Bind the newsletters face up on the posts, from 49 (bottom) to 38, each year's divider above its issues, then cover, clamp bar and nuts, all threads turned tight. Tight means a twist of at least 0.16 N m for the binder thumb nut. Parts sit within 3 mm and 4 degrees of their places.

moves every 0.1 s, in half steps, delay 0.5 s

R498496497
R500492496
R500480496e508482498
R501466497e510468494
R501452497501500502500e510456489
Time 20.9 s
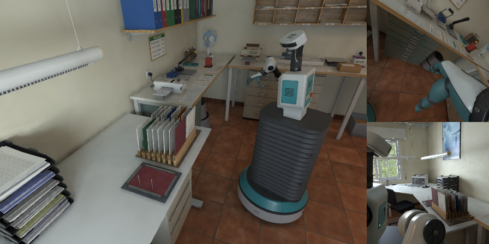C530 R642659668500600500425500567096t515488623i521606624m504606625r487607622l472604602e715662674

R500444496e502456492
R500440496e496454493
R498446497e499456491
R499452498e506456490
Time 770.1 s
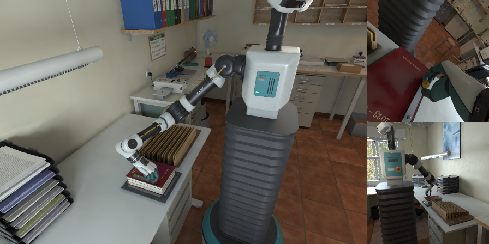C530 R450688434499600500594501466018t514529624i525562626m506562625r490541565l479539558e487619485

R502498499498578501500i497486495r500501497l500500498
R502498499498572501500m499490496r500501497l500501498
R502496499498568501500
R502496499498568501500
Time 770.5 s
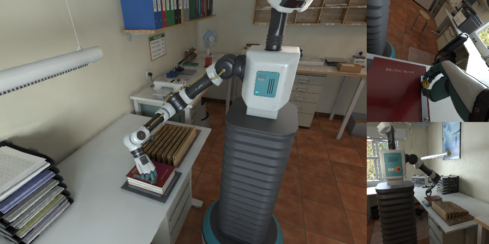C530 R450688434499600501558501418017t514530624i525562626m506562625r490540561l479539555e486613506

R501496497498566501500t505521493m500491496r500501499l500501499
R501496497500566500500
R501496497501574502500
R502496496501582502500r499501499l500501499
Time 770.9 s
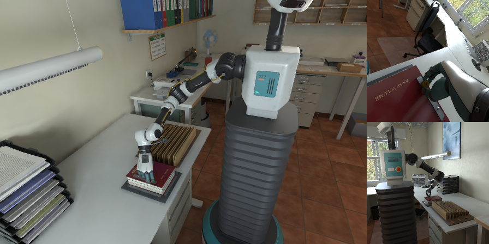C530 R450688434500600501506501400017t514530624i525562626m507562625r490541558l479540553e488608519

R501496497499590503500
R501496497500600500500
R501496497501608502500
R501496497501614502500
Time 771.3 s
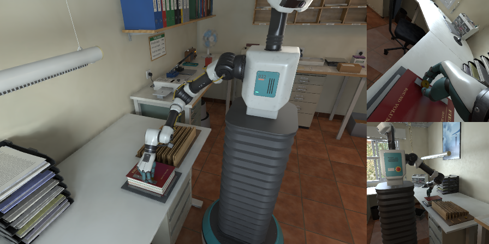C530 R450688435500600500462500408017t515530624i525562626m506561625r490542557l478541551e495613523

R501496497501616502500
R499496498500614500500
R499496498502614499500
R499496498502616499500
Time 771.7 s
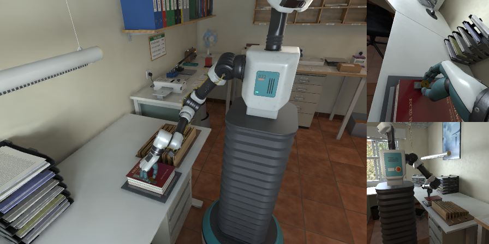C530 R450688435500600500417500445017t515530624i525562626m507561625r489543556l478542551e508626519

R501496497503608501500
R501496497503586501500
R501496497502556499500t506523492m499492497
R499496498501528497500
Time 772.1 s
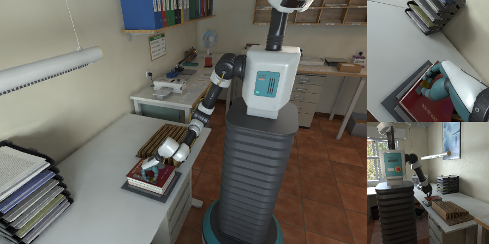C530 R450688435500600499402500518017t514529624i525561626m507561625r489543556l478542551e519638499

hold
hold
Rt507520494i497488496m500492497
R500496500500498500500t503509498i499495499m500497499
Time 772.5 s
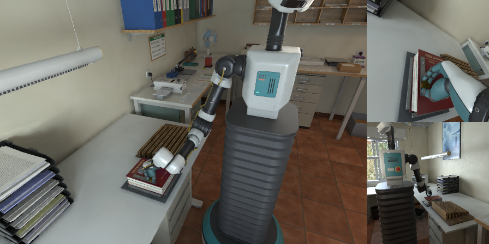C530 R450688435499600500437500578017t514529624i525561626m507561625r489543556l478542551e518639478

R500496500500492500500t500499500i500501500m500501500
R500496500500484500500t499498500i500502500m500503500
R499498498502468499500t500496500i500504500m500505500
R500498500502452499500t501494500i500509500m500507500r500498502l500499501
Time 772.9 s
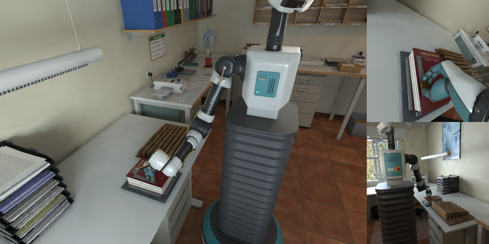C530 R450688435500600500447500585017t514529624i525561626m506561625r489543556l478542551e516638475

R502498499500424500500i500507499r500498506l501497503
R503498501500400500500t501499500i499504499r500500505l501498504
R503496501500388500500r500500503l501499506
R503496501500384500500r500500502
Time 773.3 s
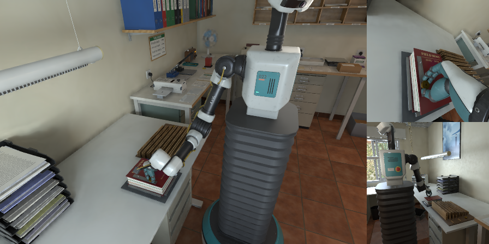C530 R450688435499600500443500582021t513527625i525563626m506563625r489543556l478542551e517638476

R502496499500384500500r500500502l500500504
R502498499500382500500r500500502
R503498498499382498500r500500502
R503498498499386498500r500500502
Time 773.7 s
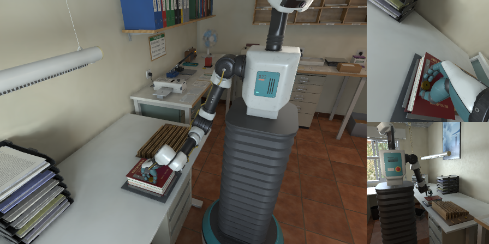C530 R450688434500600500412500548033t514522625i524570625m506570625r490541561l478540553e520640488

R503496498499398498500m501500500
R501496497499412498500r500500501
R501496497499420498500r500499501
R499496498499428498500
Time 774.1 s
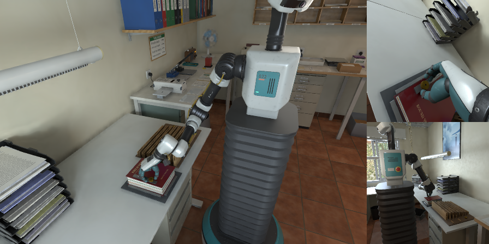C530 R450688435499600501404499471032t515523625i524570625m506570625r490541563l478540559e514633511

R500496500499432498500
R499496498499434498500
R501496497500432500500
R501496497500430500500
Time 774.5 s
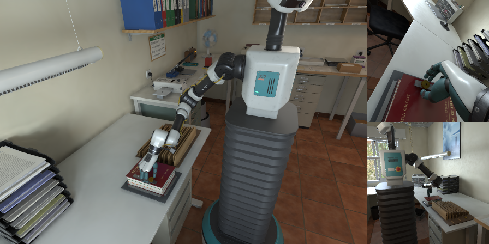C530 R450688434499600501445500416032t515523625i524570625m506570625r490541565l478540559e500618523

R503496498502428499500
R503496498501422497500
R503496498501408497500
R502496499499394498500
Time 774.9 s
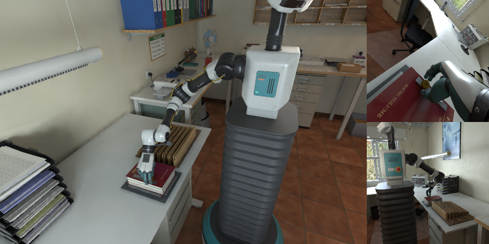C530 R450688435499600501490500401032t515523625i524570625m507570625r490540566l478540559e490609521

R503496498502388499500
R505496497502392499500
R505494497502414499500
R504494500502442499500
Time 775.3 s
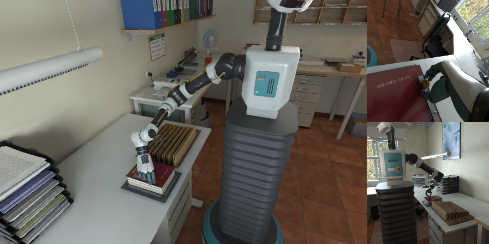C530 R450688434499600501537501407032t515523625i524570625m507570625r490540566l478540559e486610513

R504496502504470500500
hold
hold
hold
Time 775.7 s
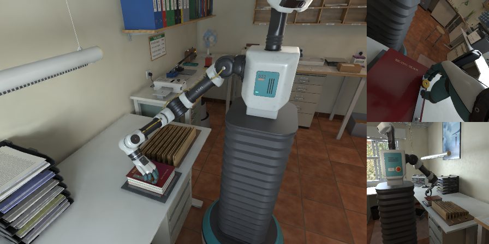C530 R450688434499600499589500455032t515523625i524570625m507570625r490540566l478540559e487618490

Rt500503500i500499500m500498500
R503496501500502500500t500506500i500496500m500495500
hold
Rt500505500i500496500m500495500
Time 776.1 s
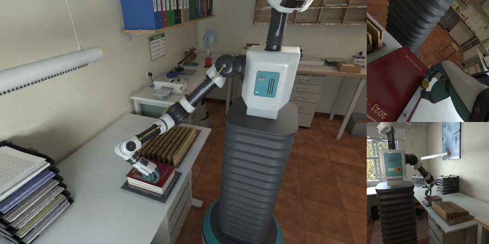C530 R450688434500600500598500480032t515523625i524570625m507570625r490540566l478540559e488619479

R503496501499502503500t501500500i500496500m500495500
R503496501499504503500i500496500m500495500
R503496501500510500500t500502499i500501500m500499499
R501496502500520500500t500511497i499498499m499497498r500500499
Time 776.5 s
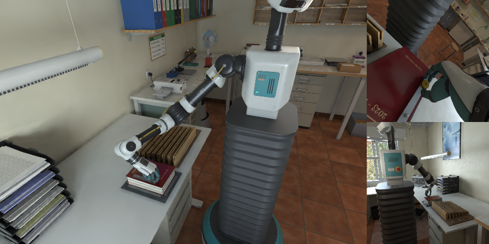C530 R450688434500600500598500480025t515527625i524568625m507567625r490540566l478540559e488619479

R501498502500538500500t501519495i499494498m499494497r500500497l501500498
R501496502500556500500t503523493i499490497m499491496
R503496501500582500500t504521493m500491496r500500497l501501497
R503496501498600501500i498489497r500500497
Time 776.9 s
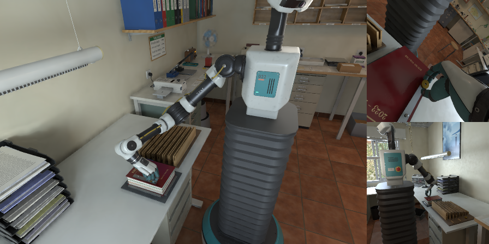C530 R450688434499600500597501478022t515527625i524564625m507563626r490540566l478540559e488619481

R505496501498604501500m500491497l501500498
R505496501498600501500r500500497l500500498
R504496500497590499500l500500498
R503496498497580499500
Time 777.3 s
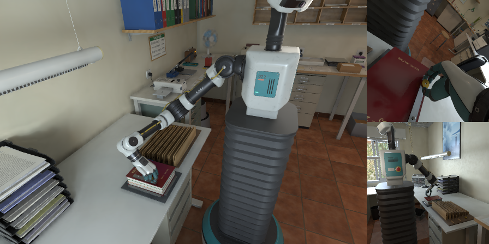C530 R450688434500600501587501451017t513531624i524565625m506562624r490540563l479540557e487618488

R503496498498572501500r500501497l500501498
R505496497498568501500
R505496497498568501500
R504496495498568501500r500501499l500501498
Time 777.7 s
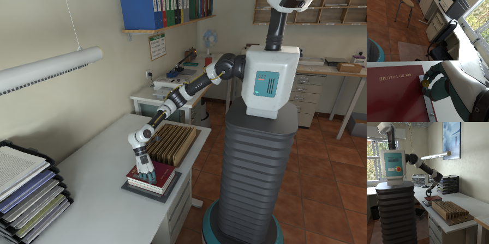C530 R450688434499600501537502407017t513531624i524564625m506562625r490540560l479540554e486611510

R504496495498568501500
R502496496499574503500
R502496496501582502500t505520493r500502499
R501496495501590502500
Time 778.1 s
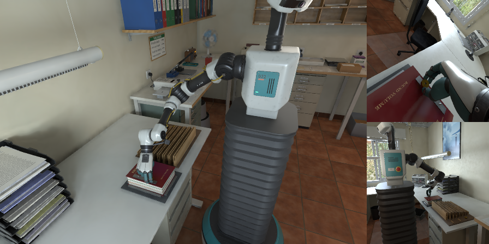C530 R450688435500600501489501401017t514531624i524564625m506561625r490541557l478541552e489608521

R501496495498600501500
R501496495499610503500
R500496496501612502500
R499496494501616502500
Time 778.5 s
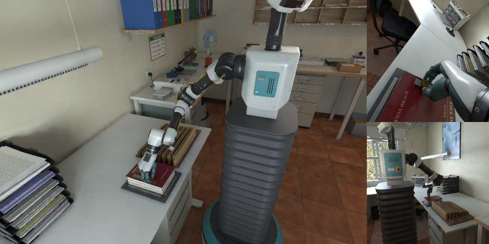C530 R450688435500600500444500417017t514531624i524564625m506561625r490542556l478542551e498616523

R499496494501614502500
R499496494501614502500t504522493m500494498
R500496496503614501500
R498496497503608501500
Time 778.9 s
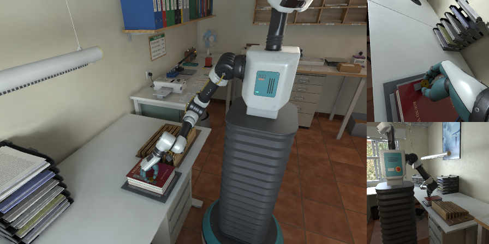C530 R450688435500600500404500471017t514530624i524564625m506560625r490543556l478542550e512630515

R498494497503586501500
R498494497501558502500
R498494497501530502500t507522493m499493497
hold
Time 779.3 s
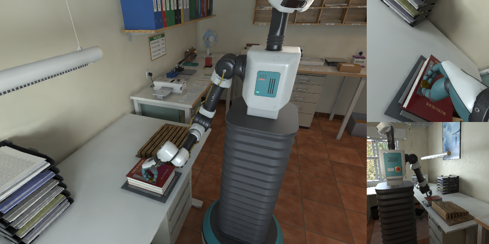C530 R450688435500600499411500545017t513530624i523563625m506560625r490543556l478542550e520639493

R497496499500502500500
hold
hold
Rt507520494i499492497m500494497
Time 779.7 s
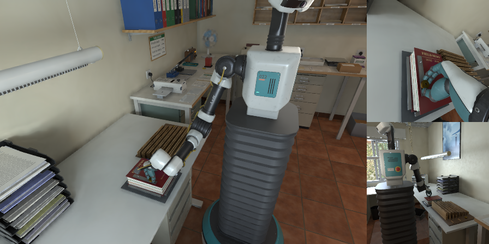C530 R450688435500600500445500584017t512530624i523563625m506561625r490543556l478542550e517638476

R496496498501498502500t503509498i499496499m500497499
R496496498501492502500t500499500i500501500m500501500
R497496499500484500500t500498500i500503500m500503500
R499496498500470500500t500496500i500505500m500505500
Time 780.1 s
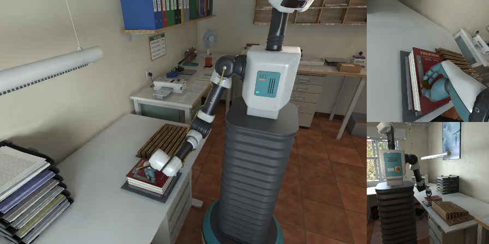C530 R451688435500600500447500585017t513530624i523563625m505560625r490543556l478542550e516638475

R499496498500452500500t501495500i500506500m500508500r500499502l500499501
R502498499500422500500t502496499i500504500m501507500r500498506l501498505
R503496501501400502500t502499500r500498504l500498504
R503496501501386502500r500497504l501498506
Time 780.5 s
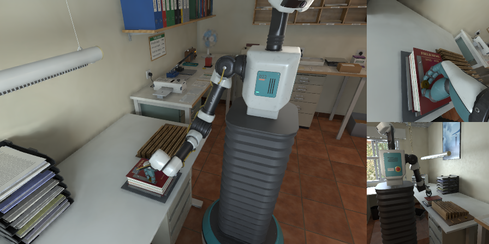C530 R450688435500600500444500583020t513527624i523564625m505561625r490543556l478542550e516638475

R502496499500384500500r500498504l500500503
R502496499500384500500l500500503
R503498498500384500500l500500502
R503496498497384499500r500500502
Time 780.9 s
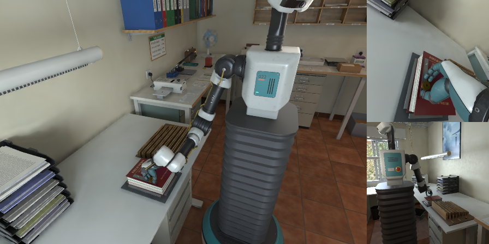C530 R450688434500600500417500556032t514522624i523569625m506570625r490542559l478540553e518640483

R503496498499386498500
R502496499497398499500r500501501l501500501
R501496497497412499500r500501501
R501496497499420498500
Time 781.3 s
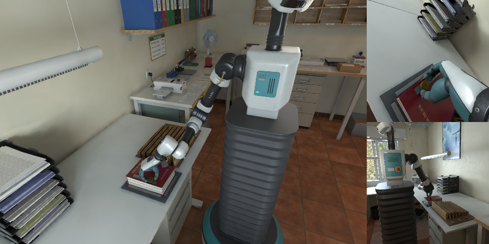C530 R450688435500600501402500481032t515523624i523570625m506570625r490539564l478540558e517636506

R501496497500426500500
R499496498500432500500
R499496498500434500500
R499496498502434499500
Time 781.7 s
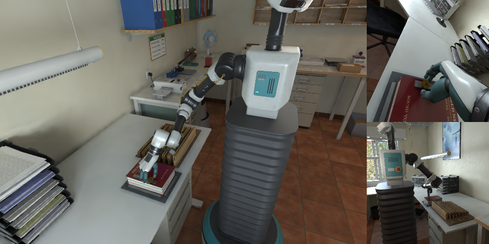C530 R450688434499600500440500420032t515523624i523570625m506570625r490540565l479539559e503621522

R502496499501430497500
R503496498501428497500
R503496498499422498500
R503496498499408498500
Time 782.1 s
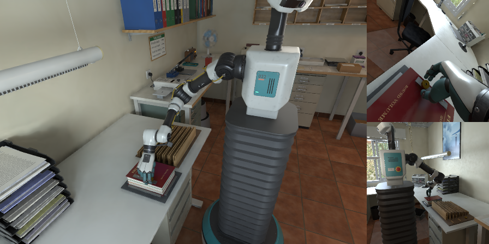C530 R450688434499600500484500401032t515523624i523570625m506570625r490540566l479539560e492611522

R502494499500396500500
R503496498502386499500
R505496497502392499500
R507496496503414498500
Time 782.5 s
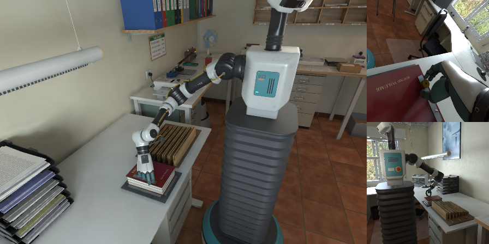C530 R450688435499600501531501405032t515523624i523570625m506570625r490540566l479539560e487609515

R504494500504442500500
R504496502504470500500
hold
hold
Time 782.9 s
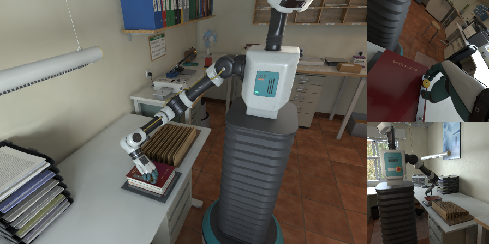C530 R450688435499600499585500447032t515523624i523570625m506570625r490540566l479539560e486617497

hold
R503496501500502500500t500503500i500499501m500499501
Rt500506500i500497501m500496501
Ri500496500m500495500
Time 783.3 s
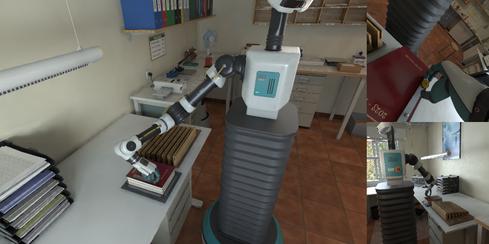C530 R450688434500600500598500480032t515523624i523570625m506570625r490540566l479539560e488619480

R503496501500502500500t500505500i500494500m500494500
Rt501500500i500494500m500494500
R503496501500504500500t500499500i500494500m500495500
R503496501501510502500t500502499i500498499m500499499
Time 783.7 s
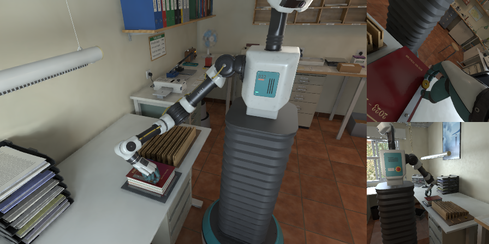C530 R450688434500600500598500480030t515525624i523569626m506570625r490540566l479539560e488619479

R502496499501518502500t501511497i499496498m500497498r500500499l500500499
R500496500498536501500t502520494i499492497m500493496r500500497l500500497
R500496500498558501500t503523493i498489497m499490496
R501496502498582501500i498488496r500500497
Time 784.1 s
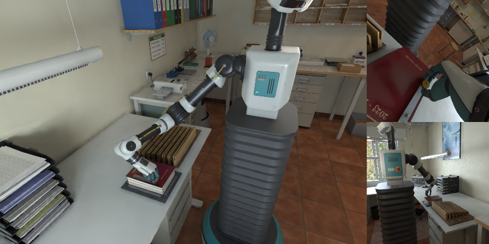C530 R450688434500600500598500479021t515528625i524564626m506563626r490540566l479539560e487619480

R503496501500600500500t503520493r500500497l501501498
R503496501498604501500t502520493m500491496l501501498
R502496499498600501500r500500497l501501498
R502496499498590501500r500500497l500500498
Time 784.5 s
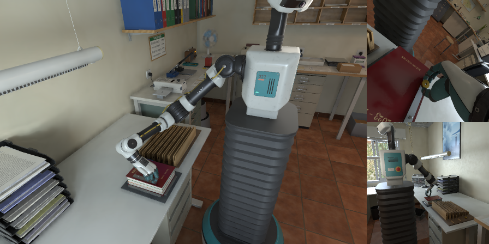C530 R450688434500600500592500462018t515530624i524564625m506563625r490540564l479539558e487619484

R502496499498580501500
R501496497498570501500t502517495i498490497m500493497r500501497l500500498
R501496497498568501500t502515496i499491498m500494498l500500498
R501496497498568501500l500501498
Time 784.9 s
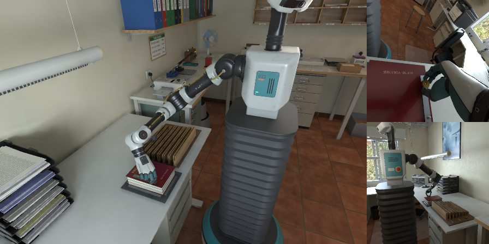C530 R450688434499600501551501414017t515531624i524564625m506562625r490540561l479540555e486613506

R501496497498568501500t502516495r499501499
R501496497498568501500i498491497
R501496497500572500500t502518494i498490497m500493497r499502499
R501496497500582500500t503520493i498489496m500492496
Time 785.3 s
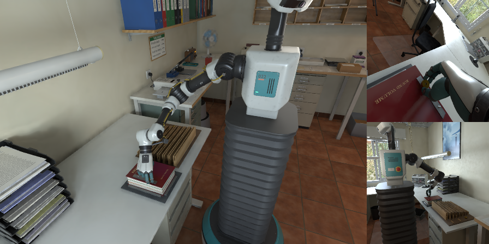C530 R450688434500600501500501400018t515530624i524563625m506562625r491540558l479540553e488608519

R501496497501590502500t503521493m500491496
R501496497501602502500i497489496
R499496498501610502500
R499496498501614502500
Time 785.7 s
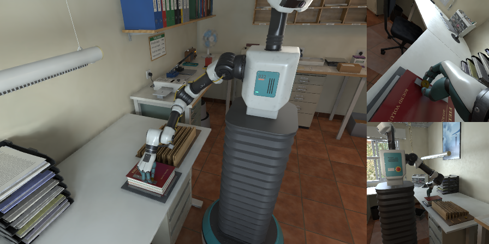C530 R450688435500600500456500410018t514530624i524563626m506562625r490542556l478541551e496613523

R499496498503614501500
R499496498502614499500
R499496498502614499500
R499496498503616501500
